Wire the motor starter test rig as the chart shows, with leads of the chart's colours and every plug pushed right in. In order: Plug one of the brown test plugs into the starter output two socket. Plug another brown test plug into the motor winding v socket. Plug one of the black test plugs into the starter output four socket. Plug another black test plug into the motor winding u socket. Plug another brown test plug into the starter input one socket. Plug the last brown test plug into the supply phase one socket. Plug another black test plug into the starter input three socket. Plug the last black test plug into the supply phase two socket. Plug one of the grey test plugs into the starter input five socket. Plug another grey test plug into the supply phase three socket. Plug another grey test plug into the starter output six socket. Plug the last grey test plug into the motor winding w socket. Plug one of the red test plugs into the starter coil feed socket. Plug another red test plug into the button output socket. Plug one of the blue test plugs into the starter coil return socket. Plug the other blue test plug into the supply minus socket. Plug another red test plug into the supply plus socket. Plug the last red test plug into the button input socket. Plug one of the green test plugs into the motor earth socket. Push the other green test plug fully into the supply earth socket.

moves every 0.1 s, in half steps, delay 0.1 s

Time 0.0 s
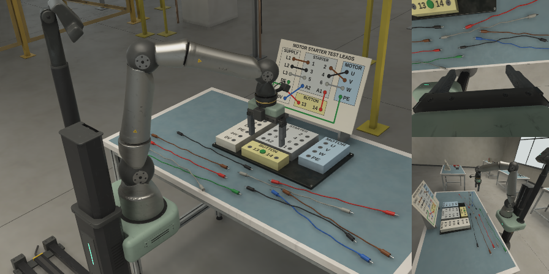C530 R536701589500600500571500430110e447623585

hold
B500495500
B500483500
B500467500
B500454500
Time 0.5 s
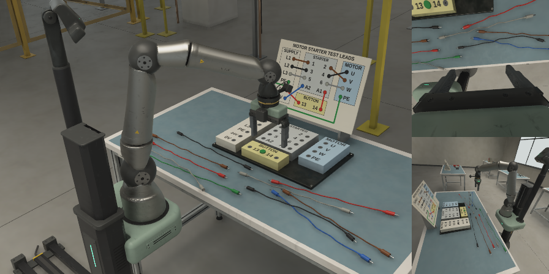C530 R539701586500600500571500430110e449623583

B500448500
B500449500
B500455500
B500467500
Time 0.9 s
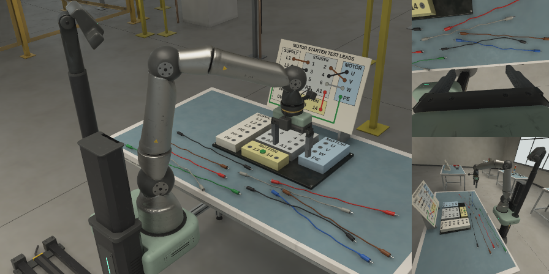C530 R555701570500600500571500430110e465623568

B500483500
hold
hold
hold
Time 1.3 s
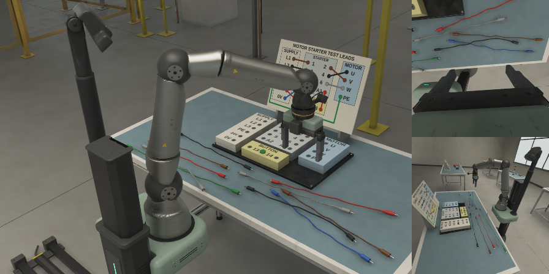C530 R559701565500600500571500430110e471623561

hold
hold
R500498500
R500490500e500490500
R500476500e500474500
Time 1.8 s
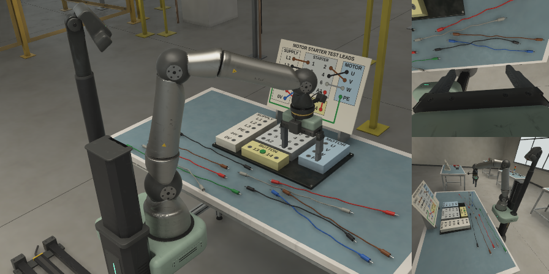C530 R559701565500600500571500430110e471623562

R500460500e500462500
R500450500e498458500
R500450500e498458500
R500454500e500458500
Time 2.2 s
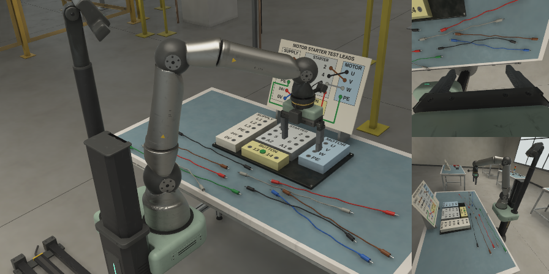C530 R559691565500600500571500430110e471616561

R500460500e500458500
R500462500e500458500
R500462500e502460500
R500468500e502460500
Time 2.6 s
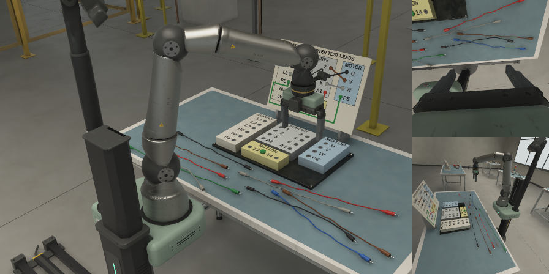C530 R559682565500600500571500430110e471607561

R500482500e504470501
hold
hold
R500498500
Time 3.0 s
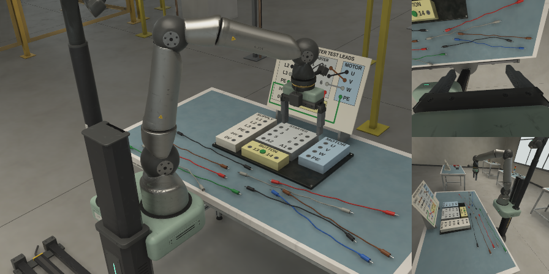C530 R559679565500600500571500430110e471601562

hold
R500498500500500500460
R500504502500504502460
R501510506497512503460
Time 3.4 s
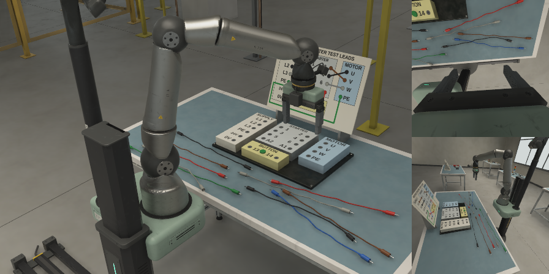C530 R559679565500600500571500429084e471601562

R502522511495520505460
R501536516492528507466
R502544521494534509500
R501546523494534511500
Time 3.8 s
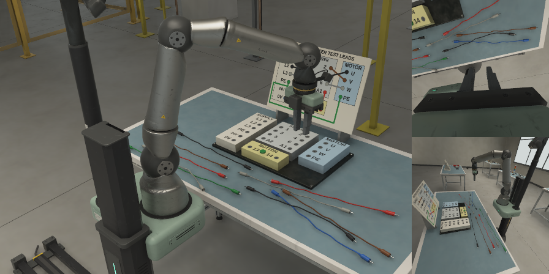C530 R559685568495600496557500418026e475602564

R502546521494534511500
R501548523496534511500
R501548523496534511500
R501548523496534511500
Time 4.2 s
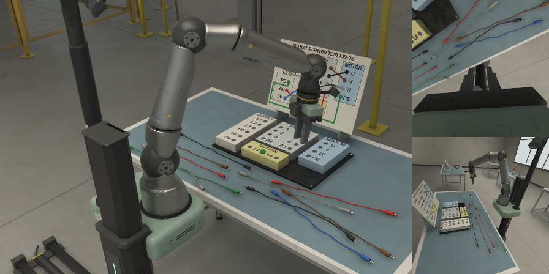C530 R560695573485599495534500406026e483604568

R501546523497534512500
R502546521499534512500
R502548521500534510500
R503548523500534510500
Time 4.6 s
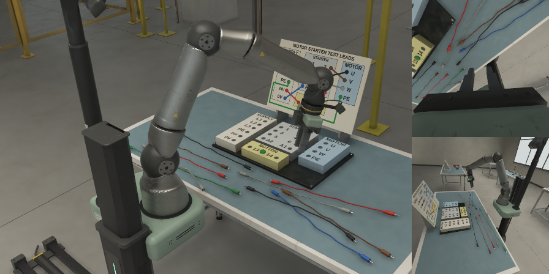C530 R560706578475597498509500400026e492609573

R501546523499534512500
R502546521501534513500
R502548521504534511500
R502548521504534511500
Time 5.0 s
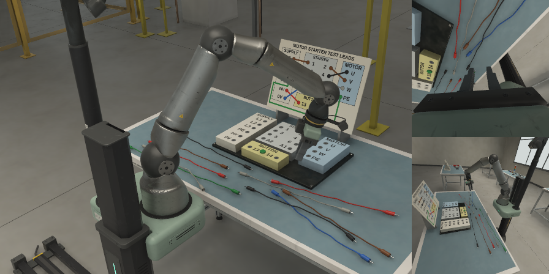C530 R560716583467594506482500402026e501614577

R502548521504534511500
R502548519504534511500
R501550516504534511500
R501550515506534510500
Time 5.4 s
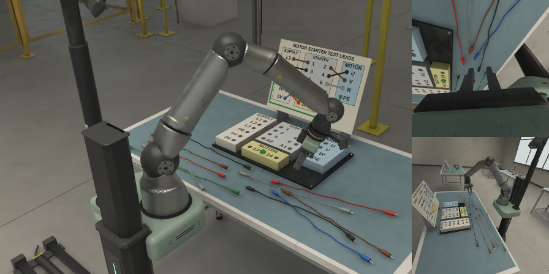C530 R561727587462591517457500409026e509620578

R502550511508534510500
R500548508508536510500
R501544506507534508500
R500536502507532506500
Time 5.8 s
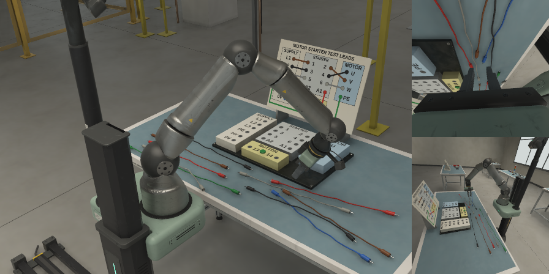C530 R561738590461586533435500424026e516626578

R500526500507526506500
R500516500505518505500
R500510500503510503500
R500504500
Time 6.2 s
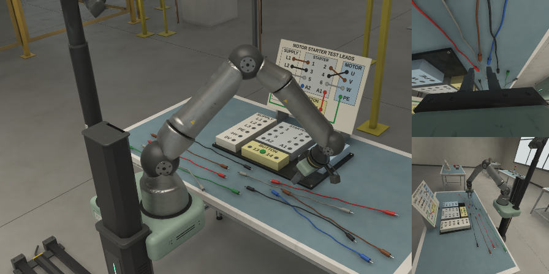C530 R561743590464583542423500436026e520629575

hold
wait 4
R500500502
hold
hold
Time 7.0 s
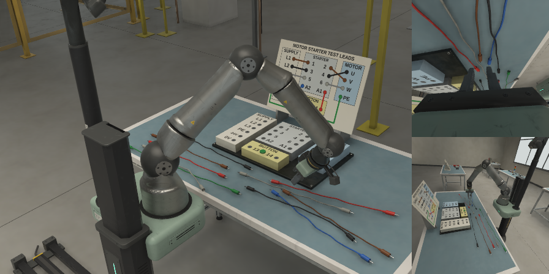C530 R561743590465583543423500437026e520629575

R498502502500500500494
R489512512505502505500
R480524526514504511500
R474542533517504514500
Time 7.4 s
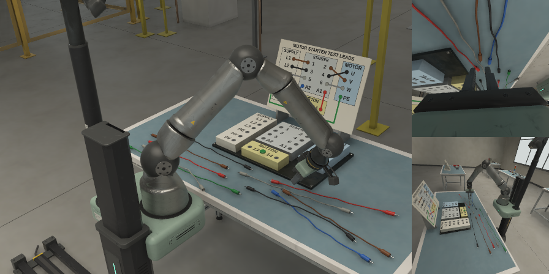C530 R560745591464582544422500437020e521629575

R472556535519506514500
R478556528514504509500
R486548515507502504500
R494534507
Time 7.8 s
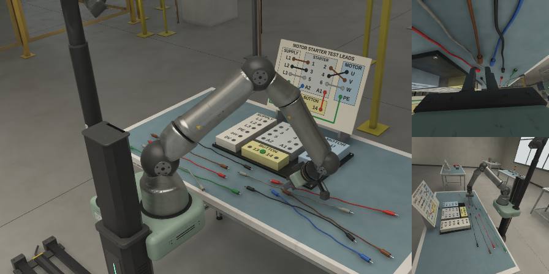C530 R555755598458572555420500440020e529638573

R500522502
hold
hold
hold
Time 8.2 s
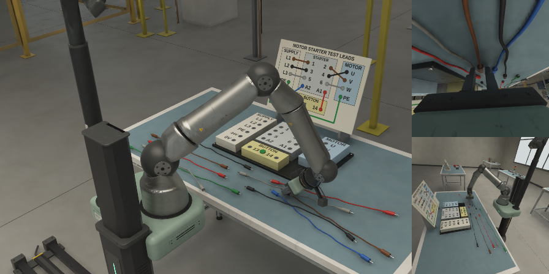C530 R554760599458571556420500440020e531642573

R500500500500500500480
hold
hold
hold
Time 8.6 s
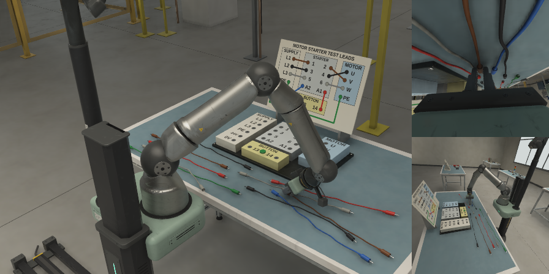C530 R554760599458571556420500440012e531642573

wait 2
R500490500
R500478500498498500500
R504458501491490494500
R507442504486484489500
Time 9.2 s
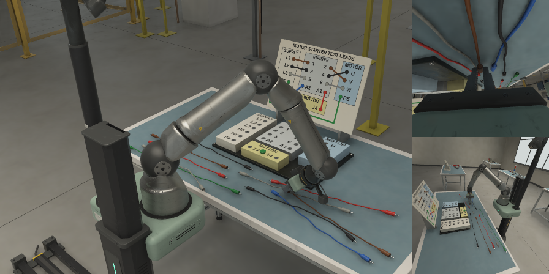C530 R554757599458572555421500439012e530640574

R512432509483478486500
R518432510481476484500
R526434512481474482500
R534438513482474480500
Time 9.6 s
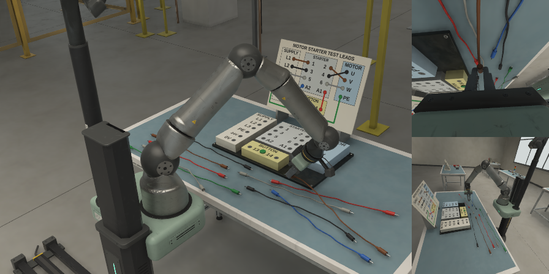C530 R557742601459583537432500427012e520629579

R545448520482476478500
R552460524484476478500
R555472528485474476500
R556482535487474477500
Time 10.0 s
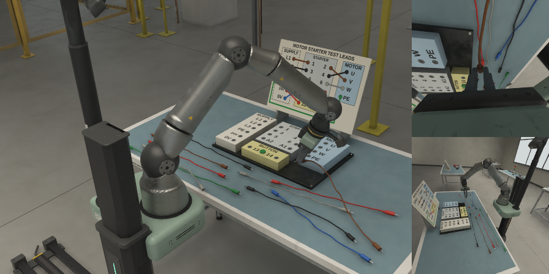C530 R568732605469593519447500415012e513625585

R554488542487474475500
R549492547489476475500
R537494557491476474500
R525494563491474474500
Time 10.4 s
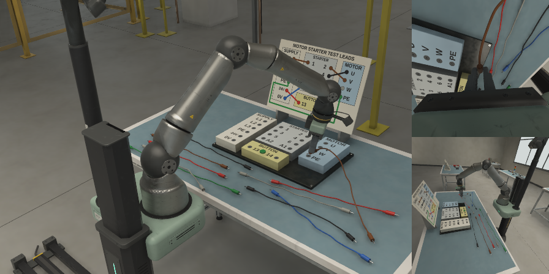C530 R579729615484599506465500406012e511627593

R514494568491474474500
R505494571493476474500
R497494571496476472500
R491494570498474473500
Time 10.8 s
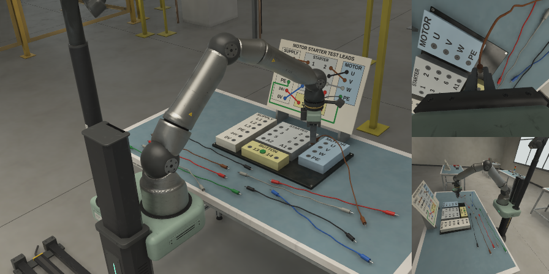C530 R581728630504600499483499401012e506627601

R487496571498474473500
R485496568500476471500
R485498568500476471500
R485498568502474472500
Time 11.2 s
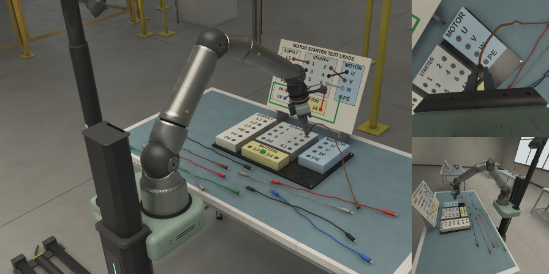C530 R579727645525597501503500400012e496625607

R489502569504474474500
R492504566504474474500
R501508564506476473500
R509512561508476473500
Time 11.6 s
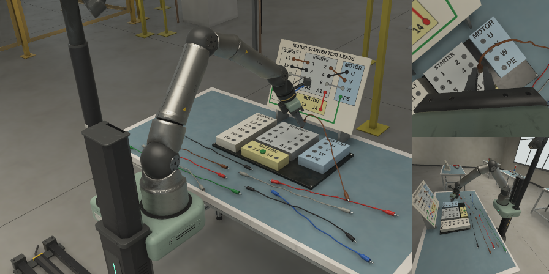C530 R577728660543590509522499403012e489625613

R521520554508474473500
R529526545510474473500
R529532535511476476500
R526536524511478478500
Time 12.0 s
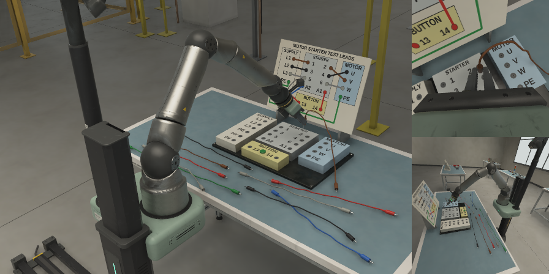C530 R581732672556579524540500408012e488629618

R517538514508482483500
R511532506506488489500
R506522501
R502514500
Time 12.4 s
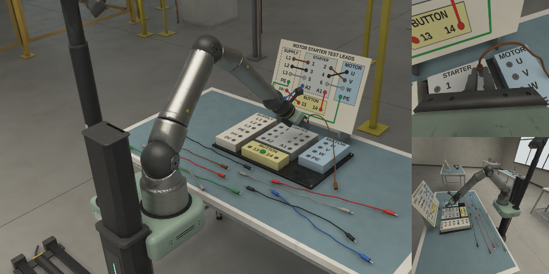C530 R585740674561571535550500414012e492635621

R500508500
hold
hold
hold
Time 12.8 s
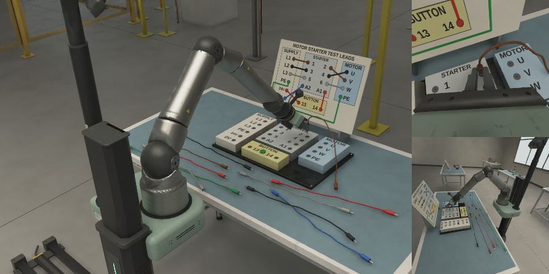C530 R585741675561571536551500414012e493636622

hold
R500506498500500498500
R501510496503500497500
R501512496503500497500
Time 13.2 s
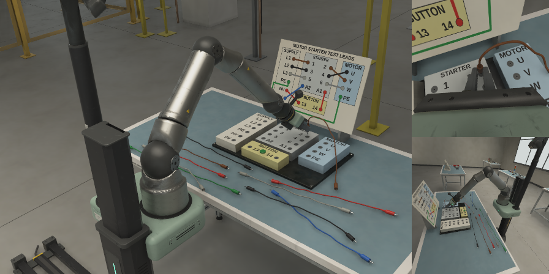C530 R585742674562570536551500414012e493636622

R498514498
R498514500
R500514500
R500514500
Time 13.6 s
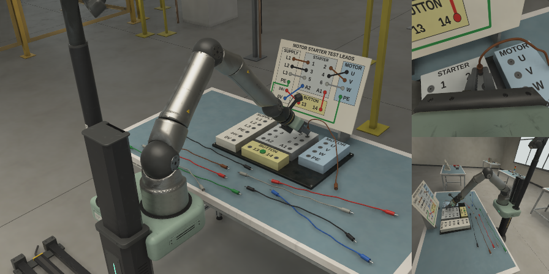C530 R585745674563569537550500414012e493638624

R500518500
R500520500
R500522498
R498524498
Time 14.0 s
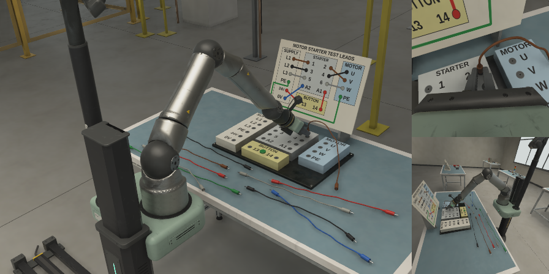C530 R585747674563568537551500414012e493640625

R498524498
R498518498
hold
R500510498
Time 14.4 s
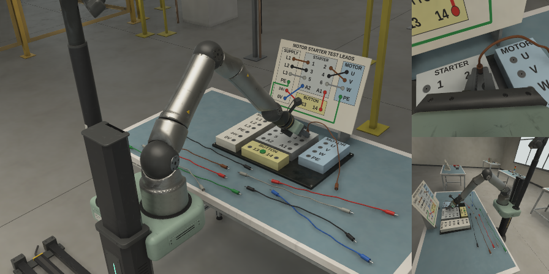C530 R585748674564567538551500414012e493641626

R500502498
R500500498
hold
hold
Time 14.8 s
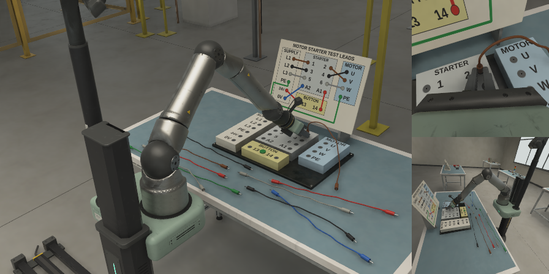C530 R585748674563569537551500414012e494641626

R500500498500500500515
R500500498500500500508
hold
hold
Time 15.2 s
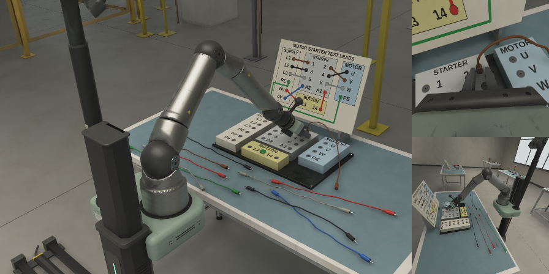C530 R585748674563569537551500414020e494641625

hold
hold
R493492496
R482482490
R469466481500500502500
